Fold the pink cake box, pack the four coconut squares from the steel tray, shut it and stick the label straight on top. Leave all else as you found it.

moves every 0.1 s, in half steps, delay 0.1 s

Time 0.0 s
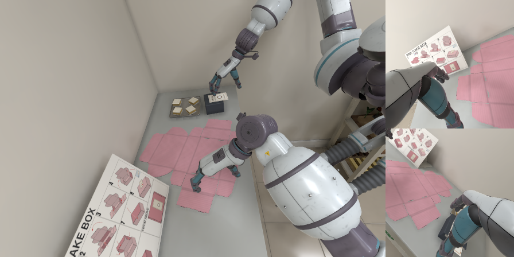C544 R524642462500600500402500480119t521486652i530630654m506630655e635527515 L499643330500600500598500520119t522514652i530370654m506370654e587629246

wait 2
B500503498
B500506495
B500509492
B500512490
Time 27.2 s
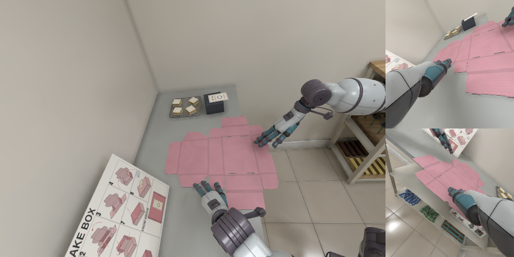C544 R583678395515599502401515493035t572628592i537677619m506690626e712641391 L494680315499600506551506414036t572372592i538323619m506310626e576641201

R505542489 L440532490518528509500
R501542491 L440532490517526511500
R500542493m500501499 L444532495515524510500
R499528494 L461528532509514504500
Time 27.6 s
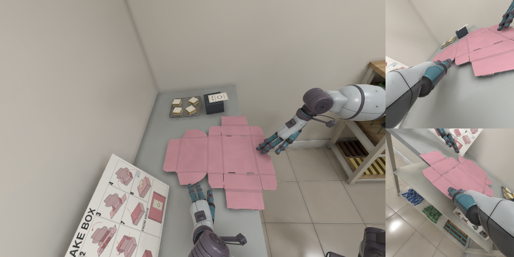C544 R586687391513599501401513490036t572628592i537677619m506690625e716642388 L482687314495598519531519407036t572372592i538323619m506310626e570637201

R499510497m501500499 L473522571503504502500
Rm501501499 L483520589
Rm501500499 L485520590501500503500
Rm500498502 L488518590503500502500
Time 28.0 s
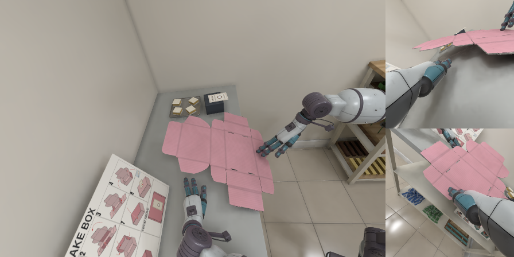C544 R586691390513599501401513490036t572628592i537677619m506691624e716643387 L473693326494597525522526406036t572372592i538323619m506310626e565636216

Rm500497502 L489514588
Rm500497503 L491510587503500502500
L497510586
Rm500497503 L502508585
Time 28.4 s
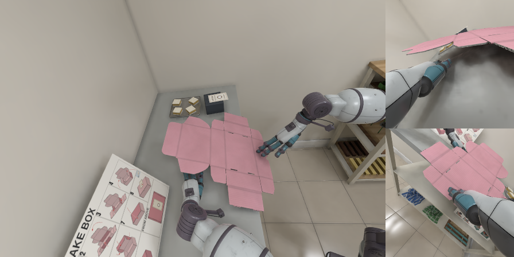C544 R585691390513599501401513490035t572628592i537677619m506690624e716643387 L470696345494596528522529407036t572372592i538323619m506310626e562635235

R502500501 L502504578499502502500
R500490500m500497504 L500500548
R497480501500498500500m500497504 L499500516
R492470502501496503500
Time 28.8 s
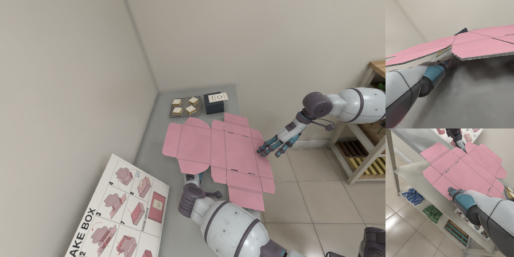C544 R586691390513599501401513489035t572628592i537677619m507689626e716643387 L471698360494596528520529406036t572372592i538323619m506310626e560631249

R483464501498496506500m499502499
R471464500497494512500m500503497
R461472498496490517500
R446484496496488521500
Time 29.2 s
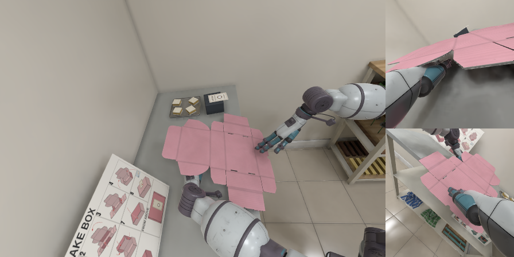C544 R582683390507600501401507486035t572628592i537677619m506689627e715642389 L470698360494596528521529406036t572372592i538323619m506310626e560631249

R434494491495488523500m500501499e465514487
R428504487495486523500e459518483
R426512486494486520500
R435522487495490518500
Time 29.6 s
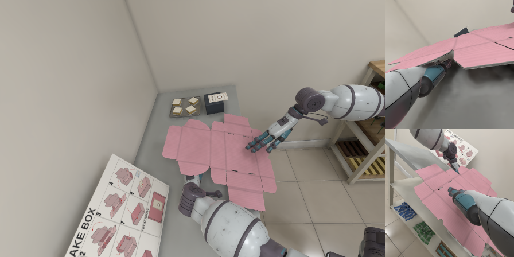C544 R567681389492600498403491476035t572628592i537677619m507690626e708644388 L471697360493596528521529406036t572372592i538323619m506310626e560631249

R447526490497492515500
R465536492498494511500
R478542498497496508500
R488546497
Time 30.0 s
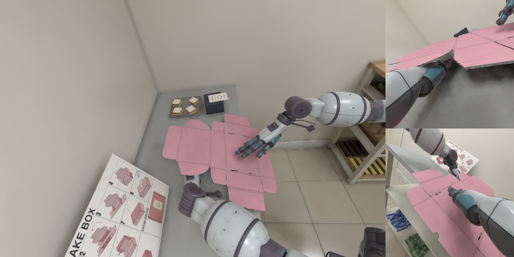C544 R556686386483598494406482470035t572628592i537677619m507690626e700647385 L471698360494596528521529406036t572372592i538323619m506310626e560631249

R494546498
R498548499m500500499
R498550499m500499501
R496552500m500496505
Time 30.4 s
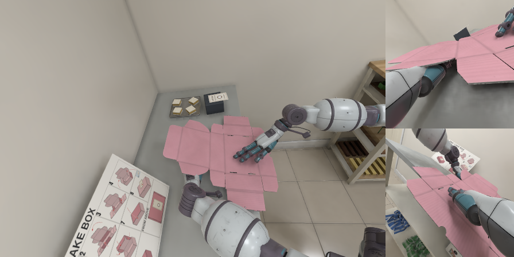C544 R553696386478597493407477470037t572628592i537677619m506694620e699648383 L471698360494596528521529406036t572372592i538323619m506310626e560631249

R497554498m500495506
R499542497i500496505m500494507
Ri500495506m500493509
Rt499501500i501492510m500491512
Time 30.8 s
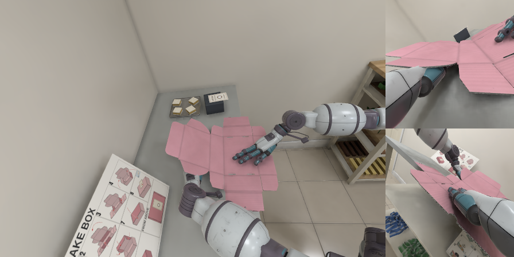C544 R552702386473596491409472470042t572628592i537684611m506698615e699649381 L471698360494596528521529407036t572372592i538323619m506310626e560631249

Ri501490512m500489514
Rt500500501i500489514m500488515 L501492503499502502500
Rt500499501i500488515m499487516 L518460502490510501500
Rt499500501i500488515m499486517 L539428502479518499500t499499500
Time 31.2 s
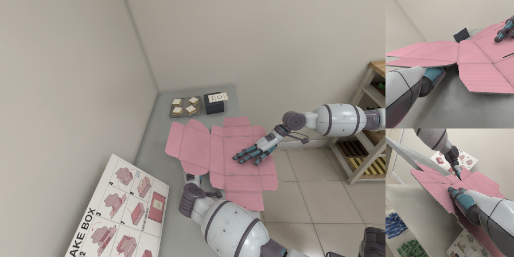C544 R552702386472596491409471471041t572628591i538683612m507697615e699649380 L471698360494596528520529406036t572372592i538323619m506310626e560631249

Rt497501500i500487515m499485518 L556416498475520498500t499499500
Ri500488513m499485518 L566428493472520496500t500499500
Rt498501500i500488514m499485518 L579444489469518497500t501500499
Rt501500500i500487514m499483519 L586456491467514496500t500500499
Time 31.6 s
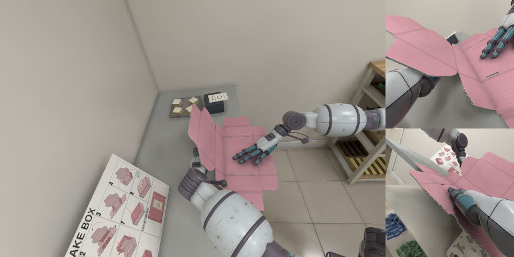C544 R551701386471595491409470471039t571628592i538681615m506695619e699649380 L483683358498599512507512401035t572372592i538323619m506310626e556628242

Ri500487515m499481520 L592472490469508497500t503501499
R504530500507498478500t502499500i500485516m499481521 L590480494473506497500e495498485
Ri500485516m499479521 L583490494478504498500t504501499
Rt500500499m499479521 L572492496484502499500
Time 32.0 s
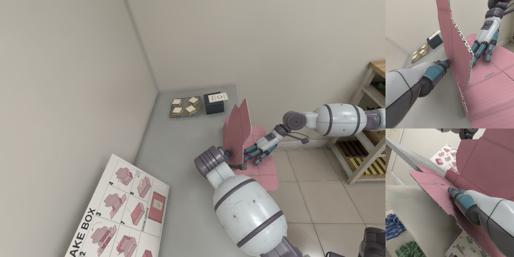C544 R551701386471595491410469471039t573628592i538680616m506694621e699649380 L503676355499600491500491400034t568371592i538323619m506310626e555628238

Rt499501500 L565494499487502499500t503501500
Ri500485515m499478522 L546494499
Rm499477522 L488500504503502499500
Ri500485515m499476522 L428510508513502499500t503501501i502501501
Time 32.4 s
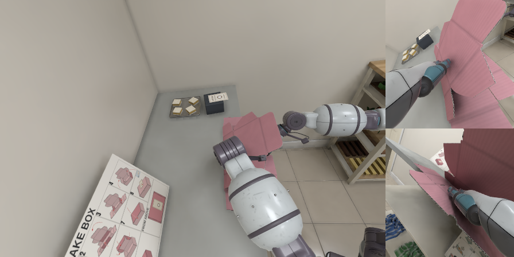C544 R551701386470595491410469470038t573628592i538679618m506693622e699649380 L516674353499598482500482402034t570371591i536322619m506310626e556630236

R507534500i500484515 L395512511517500499500t503501501i501501501
Rm499476522 L391514511522498500500t504502501
Rm499475522 L396518502528496501500
L402524489529492502500t503501500
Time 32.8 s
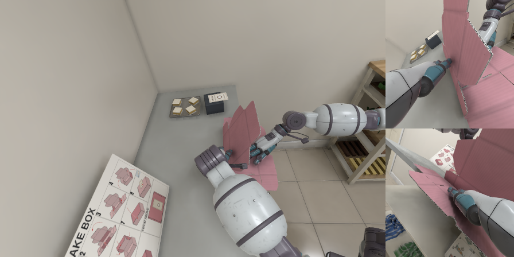C544 R551700386470595491410469470036t573628592i538677620m506691624e699649380 L499677355501600494500494400035t574372592i538323620m506310626e554627238

L414528468527490503500t501500500
Rm499475522 L425528450521490504500t499499500
L443522430517490504500t497499500
L460512417512494503500t497499500
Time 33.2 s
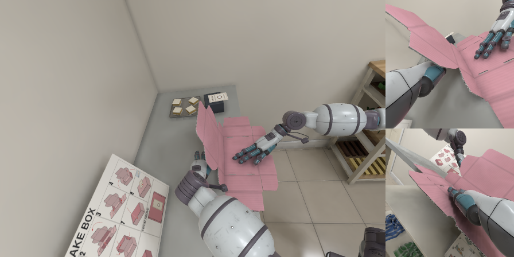C544 R551700386470595491410469470035t573628592i538677620m506690625e699649380 L483681351500599511505511401036t576373592i538323620m506310626e555628235

Ri500486513m499475522 L475504406
R512536500 L485496402t499499500
R507520500i500487513 L490488408498500499500t499500500
R506500499i500487513e477498506 L496480417
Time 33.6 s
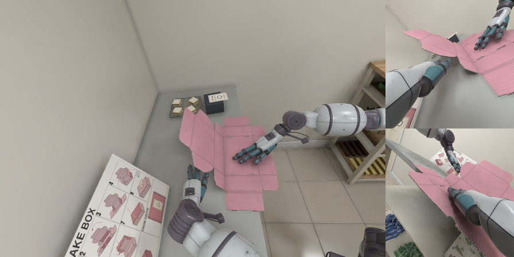C544 R551700386470595491410469470035t573628592i538676620m506690625e699649380 L476683332498598518509518402035t573372592i538323620m506310626e558631220

R503486499m499476521 L506472428496502500500t497499500
R501478498505500482500i500491509 L513466435494504498500t493497500
R506470499503502488500i500496503m500480515 L525460442492504497500t497499500
R510464499502504494500i500505495 L534452451489504498500t501500500
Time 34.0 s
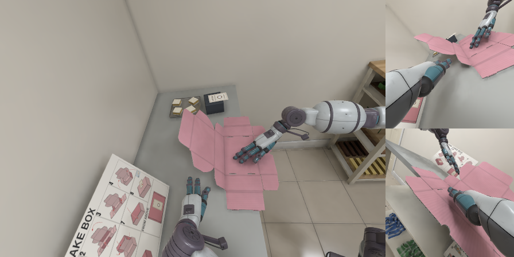C544 R550695386474596492409473470025t573628592i538667630m505680636e698649381 L476678314498599516508516402035t573372592i538323620m506310626e559629204

R518460497499508502500i500511489m500493505 L547448461488506497500
R524456496496510507500t501500500i500510490m501509494 L552444467488506497500
R529460495496510509500t501499501i500507492m501519486 L554444468488506497500
R527462496498510511500t499500500m501518485 L552448471491506496500
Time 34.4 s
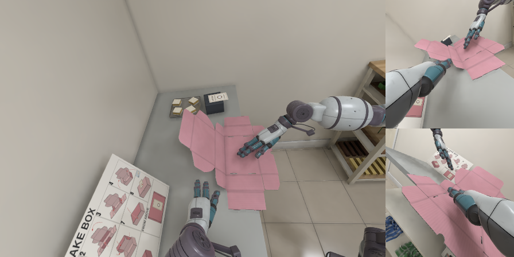C544 R553685385472596493408471475022t573628592i538674623m505667646e703649381 L485664303498600508503508400035t573372592i538323620m506310626e560625192

R518480497498506506500i500502498m500512489 L534472481493504496500
R507496500499502502500t500500501m500508491 L512496493
Rt500500499m500506494
hold
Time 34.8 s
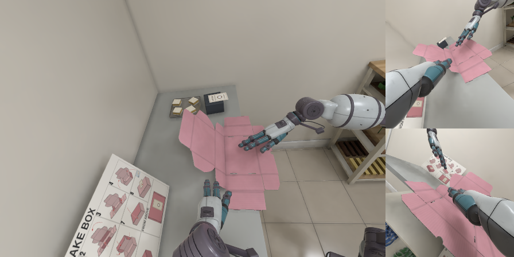C544 R557679385466594493408465480034t573628592i538677619m506686630e709649379 L493656299499600504501504400035t573372592i538323620m506310626e560621186

Rt497501500
Rt492503500m500501499
R504504498t497501500m500502498 L503504499
Rt501500500 L503504499
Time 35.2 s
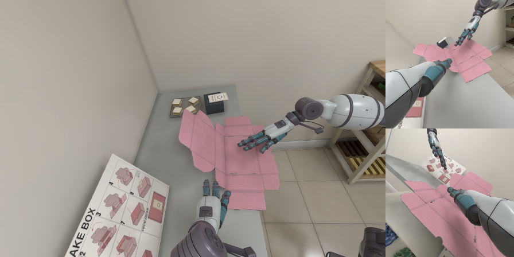C544 R557679385466594493408465480035t572628592i538677619m506690626e709649379 L493657299500600503501503400035t573372592i538323620m506310626e560621186

R501504498t501500500
Rt501500500m500501498
hold
hold
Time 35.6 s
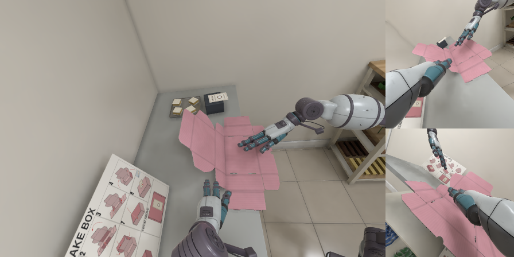C544 R557679384466594493408465480035t572628592i538677619m506690626e709649379 L493657299500600503501503400035t573372592i538323620m506310626e560621186

Rm500502498 Lt504502501i499502502m500501500
Rm500502498 Lt520520512i498510511m500508508
Rm500502497 Lt526553534i495527525m500527520
Rm500502497 Lt503588552i494540529m499546525
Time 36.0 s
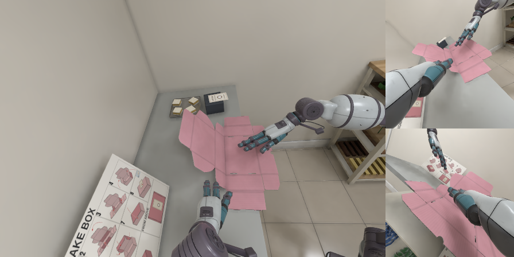C544 R557679384466594493408466480035t572628592i538677619m506689627e709649379 L493657299500600503501503400035t576374593i537324621m506311627e560621186

Lt453607551i495530520m499542517
Rm500502497 Lt425592528m500531508
Lt444549509i499510504m500515503
Lt470525496
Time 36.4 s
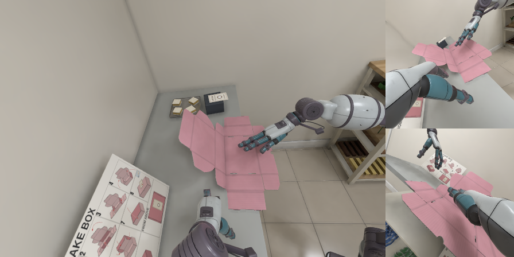C544 R557679384466594493408466480034t572628592i538677619m506688628e709649379 L493657299500600503501503400105t553489656i531364651m506362653e560621186

Lt490510497
Rt504498501i499498502 Lt494506498m500501500
Rt521479512i497488513m500497502
Rt526445535i495474524m500480515
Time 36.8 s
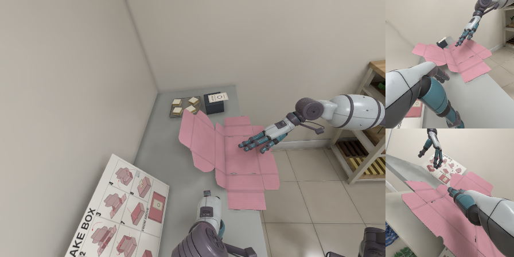C544 R557679384466594493408466480034t573628592i537677620m506687630e709649379 L493657299500600503501503400119t523513652i530373654m506369655e560621186

Rt502411552i494463527m499462521
Rt451391550i495465521m500451517
Rt427409527m500466508
Rt447447506i499490504m500483502
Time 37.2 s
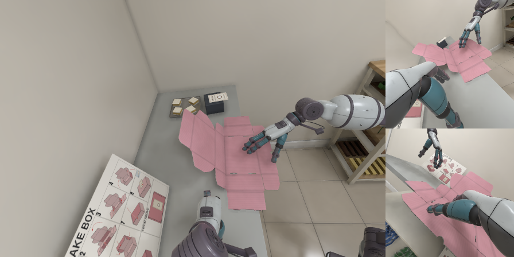C544 R557679384466594493408466480082t582541646i531640649m506648652e709649379 L493657299500600503501503400119t522514652i530373654m506370655e560621186

Rt473476497
Rt492491498
Rt492496499
hold
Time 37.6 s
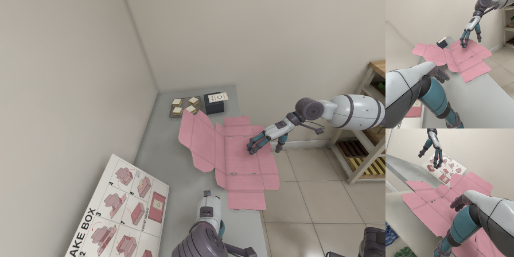C544 R557679384466594493408466480119t527488653i530630653m506631654e709649379 L493657299500600503501503400119t522514652i530373654m506370655e560621186

Rt497501500i500498501m500499500 Li500499500
R505496503500504504500t499504501i500495501m500495500 L511500512499496502500t500496501i500503500m500504500
R512490508498508511500t500506502i500494502m500499501 L529500533499488502500t500495501m500505499
R518486512497508515500t500515503i500490502m500496501 L543498547499484502500i500505500m500504500
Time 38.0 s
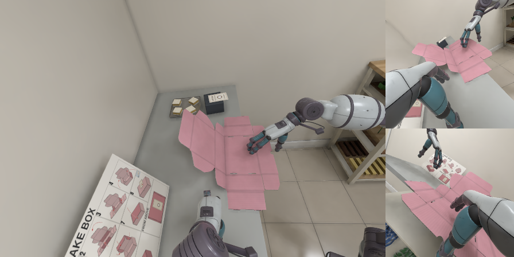C544 R557679384466594493408465480119t521487652i530629654m506630654e710649378 L493657299500600503501503400119t522514652i530372654m506370655e560622186

R519482515499508516500t500505500i500497500m500497500 L546496551498484503500t500495500i500503500m500505500
R517484514499510516500t500503499i500497499m500494499e535504472 L541496550500484504500t499494500i500505500m500506500
R517484514499510516500t500499499i500499499m500496500e534506470 L541500550501484503500t499494500i500504500
R517486511499510516500m500495500e535502475 L542500549499486502500t500494500i500505500m500505500
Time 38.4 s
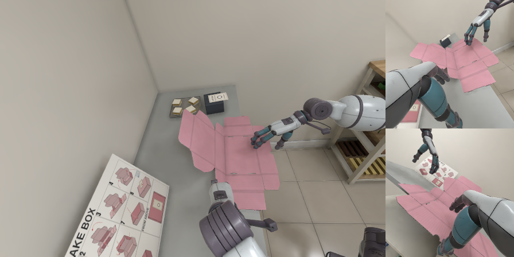C544 R561675388454589495412454487105t522497653i530620655m506624654e718649374 L503656310497600502514502401106t522505653i530379655m506378654e562626190

R516484513499510516500t500507501i500496501 L542500549498486503500t500498500i500501500m500501500
R516482513499510516500t500516501i500491501m500495500 L541496550500484504500t500489501i500507501m500504500
R518486512499510516500t500502500i500497500m500498500 L544500550499484502500t500498500i500502500m500502500
R517488511499510516500t500500499i500498499m500496500 L542498549499484502500t500496500i500504500m500505500
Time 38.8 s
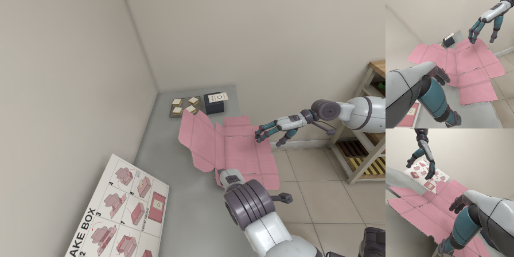C544 R563671390445583498417445493098t522500654i530617655m506620654e725649370 L510656320496600501524502403098t521500653i530383655m506382654e565631196

R516486513500510514500t500499499m500498500 L540498549500486504500t500498499i500503499m500506500
R516488513500508514500t500509500i500496500m500496500 L534504551500488504500t500496500i500504500m500508500
R515490510499508516500t500499500i500499500m500498500 L527506551499488502500t500496500i500505500m500505500
R513494509499508513500t499500500i500497500m500496500 L521510552499490502500t500495500i500505500m500505500
